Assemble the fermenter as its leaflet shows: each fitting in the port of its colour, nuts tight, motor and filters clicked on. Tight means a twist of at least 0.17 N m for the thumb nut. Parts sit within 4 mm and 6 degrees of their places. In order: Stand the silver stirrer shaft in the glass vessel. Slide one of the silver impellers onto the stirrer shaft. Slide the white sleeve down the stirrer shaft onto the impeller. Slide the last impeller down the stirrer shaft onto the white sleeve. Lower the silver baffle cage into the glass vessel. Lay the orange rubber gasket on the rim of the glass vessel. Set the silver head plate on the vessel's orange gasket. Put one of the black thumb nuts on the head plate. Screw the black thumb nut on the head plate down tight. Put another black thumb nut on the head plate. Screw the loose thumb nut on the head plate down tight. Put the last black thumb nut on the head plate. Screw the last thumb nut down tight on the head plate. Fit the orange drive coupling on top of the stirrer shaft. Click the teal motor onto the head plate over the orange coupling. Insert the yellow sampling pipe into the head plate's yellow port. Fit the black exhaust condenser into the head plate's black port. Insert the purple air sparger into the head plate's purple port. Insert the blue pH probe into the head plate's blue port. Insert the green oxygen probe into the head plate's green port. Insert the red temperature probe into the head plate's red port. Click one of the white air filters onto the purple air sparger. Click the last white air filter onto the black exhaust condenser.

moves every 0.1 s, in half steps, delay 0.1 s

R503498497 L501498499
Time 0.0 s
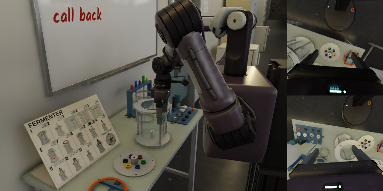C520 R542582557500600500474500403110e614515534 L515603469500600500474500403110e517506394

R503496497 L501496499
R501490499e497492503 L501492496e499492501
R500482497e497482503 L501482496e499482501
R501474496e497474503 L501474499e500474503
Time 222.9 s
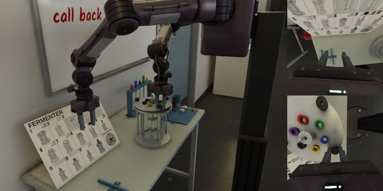C520 R517616524500600500584501445023e536516588 L436615474500600500566500575044e482502434

R504500501500592500500
R504500501500590500500
R503498499500480500500e497494498
hold
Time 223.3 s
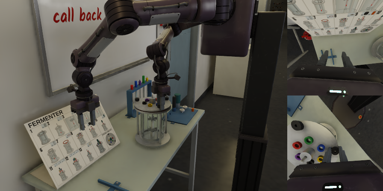C520 R517616524500600501532501405023e539522589 L436615474500600500566500575044e482502434

hold
hold
hold
R502498501500536500500
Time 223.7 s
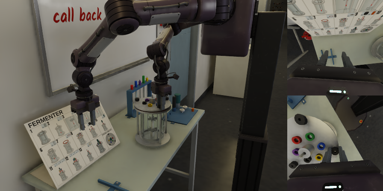C520 R517616524500600500553500415022e538520589 L436615475500600500567500575044e482502434

R502498501499574502500
R502498501499590502500e511522505
R503498502500586500509
R504498501500554500500
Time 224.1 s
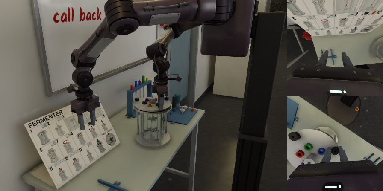C520 R517616524500600500505500400025e540523590 L436615474500600500566500575044e482502434

hold
R502500501
R502500501500502500500
hold
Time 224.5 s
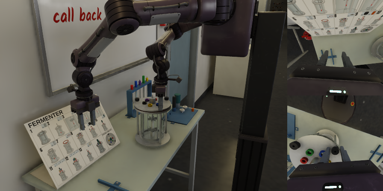C520 R517616524500600501489501401033e541525590 L436615474500600500566500575044e482502434

hold
R503470509499498502500e491464511
R502446526499496502500e487432523
R503452560500490500500e508436549
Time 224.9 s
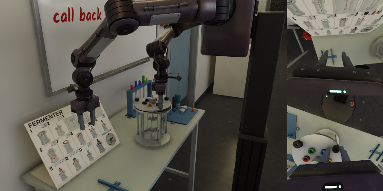C520 R517612525499600500490500401033e540522591 L436615474500600500567500575044e482502434

R507468594501484498500
R511482609500482500500
R516490609500480500500
R522496607500480500500
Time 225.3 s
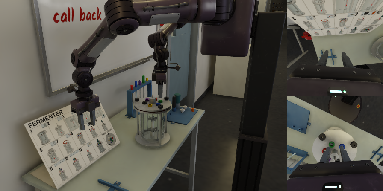C520 R518606546499600500502500400033e547512605 L436615475500600500566500575044e482502434

R526500604500480500500e570474561
R530506602501480498500
R536512601500478500500
R542520598500478500500
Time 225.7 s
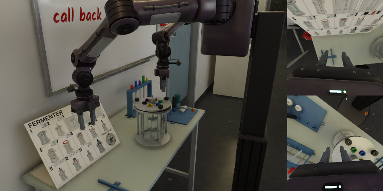C520 R523607569500600500518500402033e563506620 L436615474500600500566500575044e482502434

R546526596500480500500
R549532593500480500500e574494526
R554538589502478501500e569492520
R555542583502478501500
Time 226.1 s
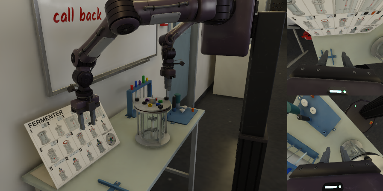C520 R533613590500600500533500406033e582505628 L436615475500600500566500575044e482502434

R559544578500480500500
R561550575500480500500
R562554568500480500500
R563558564502480501500
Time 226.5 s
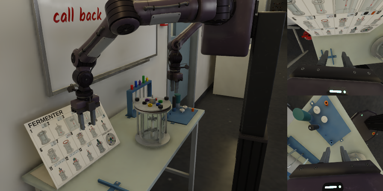C520 R546624607500600500548500412033e597505631 L436615475500600500566500575044e482502434

R562560561502482501500e536518497
R566562556500482500500e532526495
R568564553500482500500
R569566548502482501500
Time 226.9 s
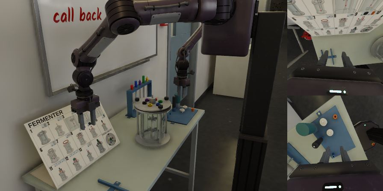C520 R560639621500600500560500420033e606509630 L436615475500600500567500575044e482502434

R568566546502484501500e509526494
R569564541500484500500e503532492
R565560536500486500500
R552546527502488501500
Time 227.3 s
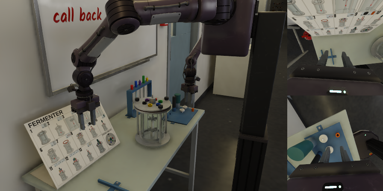C520 R576653631500600500570500428033e608515629 L436615475500600500566500575044e482502434

R537530517502492501500
R517514507
hold
R501498498500500500500
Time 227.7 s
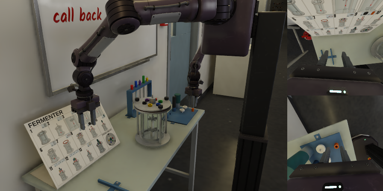C520 R582660635500600500573500432033e608519628 L436615475500600500566500575044e482502434

hold
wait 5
R501498496
R499498494
hold
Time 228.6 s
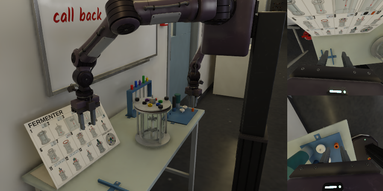C520 R582660634500600500573500432033e608519628 L436615475500600500566500575044e482502434

hold
hold
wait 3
R506518494
R508538491500502500500
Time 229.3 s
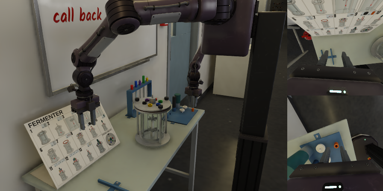C520 R582660634500600500573500432033e607519628 L436615475500600500566500575044e482502434

R506542494
R501536498
R501520498
hold
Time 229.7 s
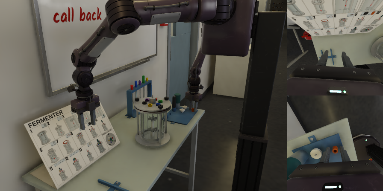C520 R583669633500600500572500431033e603526625 L436615475500600500566500575044e482502434

hold
R501498498500500500467
hold
hold
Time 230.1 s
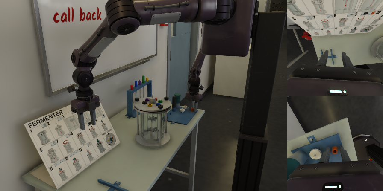C520 R583669633500600500572500431033e603527625 L436615475500600500566500575044e482502434

hold
hold
hold
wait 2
R492472490
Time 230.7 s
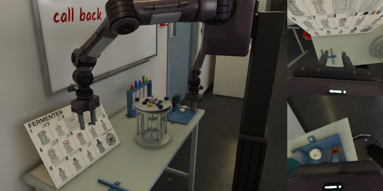C520 R583669633500600500572500431016e603527625 L436615475500600500567500575044e482502434

R480446479
R465434462
R452432449
R447432443
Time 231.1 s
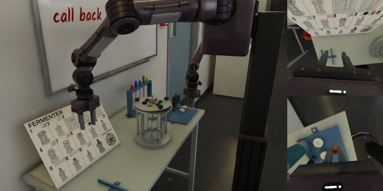C520 R577658628500600500572500431016e607520627 L436615475500600500566500575044e482502434

R445432439
R443436438
R444438436
R444438433
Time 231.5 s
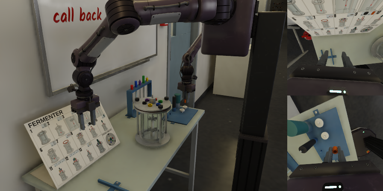C520 R564643614500600500572500431016e608514629 L436615475500600500566500575044e482502434

R444440433e463492504
R443444435
R441444434
R442446432
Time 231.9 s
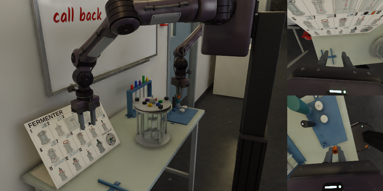C520 R551630600500600500572500431016e602512630 L436615475500600500566500575044e482502434

R439448433
R439452433
R439454430
R440456428e412502477
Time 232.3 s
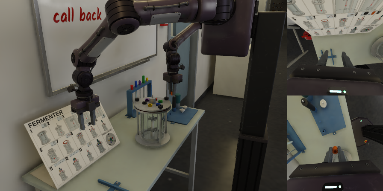C520 R537619585500600500572500431016e589513628 L436615475500600500566500575044e482502434

R440458428e411500471
R439460425e411502464
R441462422e411498457
R445466420e406482449
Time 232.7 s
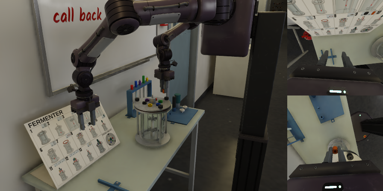C520 R523610569500600500572500431016e570514622 L436615475500600500566500575044e482502434

R446466418e405466441
R450468421e416466439
R456470425e429470438
R470478441e449472451
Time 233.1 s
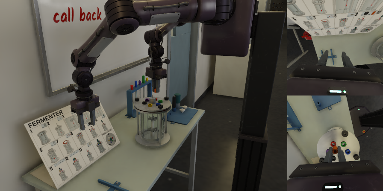C520 R511603551500600500572500431016e551508610 L436615474500600500566500575044e482502434

R481484461e465482462
R493490481e485492483
R501496496
hold
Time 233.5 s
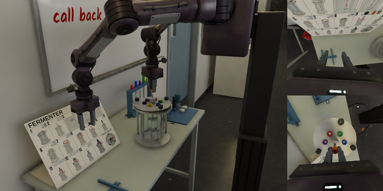C520 R507600543500600500572500431016e542504602 L436615474500600500566500575044e482502434

hold
hold
hold
hold
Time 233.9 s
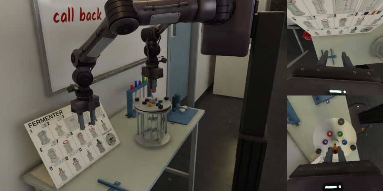C520 R507600543500600500572500431016e542504602 L436615475500600500567500575044e482502434

R505500503
hold
hold
hold
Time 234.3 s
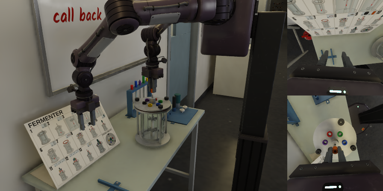C520 R507600543500600500572500431016e543504602 L436615474500600500566500575044e482502434

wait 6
R503498502
hold
hold
R503508502
R505518503
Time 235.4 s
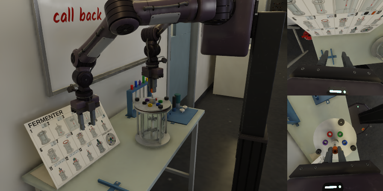C520 R507601544500600500572500431016e543504602 L436615474500600500566500575044e482502434

R505522503
R503522502
R503522499
R504524501
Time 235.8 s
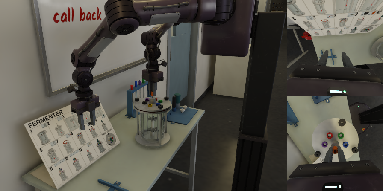C520 R507606544500600500572500431016e543506602 L436615474500600500566500575044e482502434

R504514501
hold
hold
R502498501500500500512
hold
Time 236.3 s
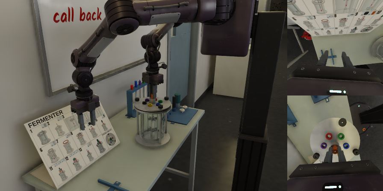C520 R507608544500600500572500431016e543508601 L436615474500600500566500575044e482502434

hold
hold
hold
hold
R506474509
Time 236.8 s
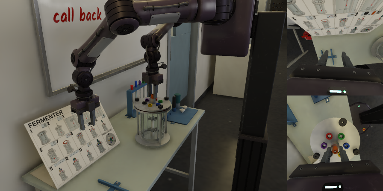C520 R507608544500600500572500431028e543508601 L436615474500600500566500575044e482502434

R513454523499500502536
R528472552
R542504581500500500500e553486557
R547522594
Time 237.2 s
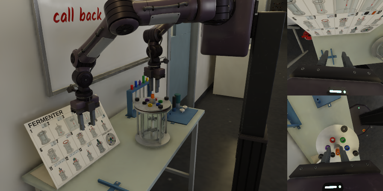C520 R511603552499600499572500431028e547505607 L436615474500600500566500575044e482502434

R547528594
R547532592
R546532589
R548532590e571496538
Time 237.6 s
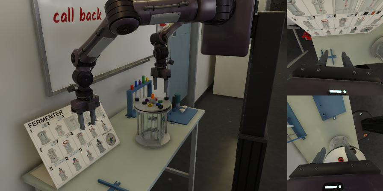C520 R521609573500600499572500431064e563504620 L436615475500600500566500575044e482502434

R547532592
R542532591
R542534591
R542532591
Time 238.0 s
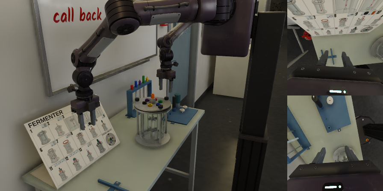C520 R530617593500600499572500431064e579504627 L436615475500600500566500575044e482502434

R541532593
R539532593
R540532592
R540532592
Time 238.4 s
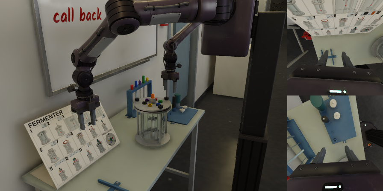C520 R539625614500600499572500431064e592505630 L436615475500600500566500575044e482502434

R541532590
R544530589
R545530588e518518498
R546530586
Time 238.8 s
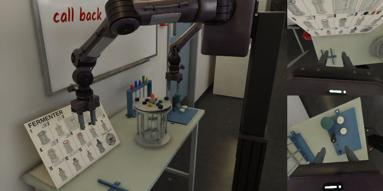C520 R548632635500600499573499431064e599507631 L436615475500600500566500575044e482502434

R546528579
R535520559
R525514538
R512506518
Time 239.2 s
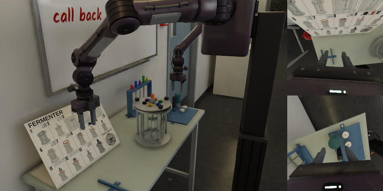C520 R557638650500600499572500431064e601510630 L436615475500600500566500575044e482502434

hold
hold
hold
hold
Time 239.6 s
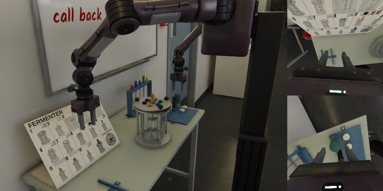C520 R558638652500600499572500431064e601511630 L436615475500600500566500575044e482502434

hold
R499498497
R499498494
hold
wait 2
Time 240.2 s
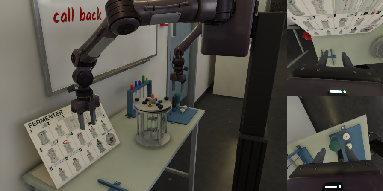C520 R557638652500600500572500431064e601511630 L436615475500600500566500575044e482502434

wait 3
R502520497
R502542497
R499554497
R498556499
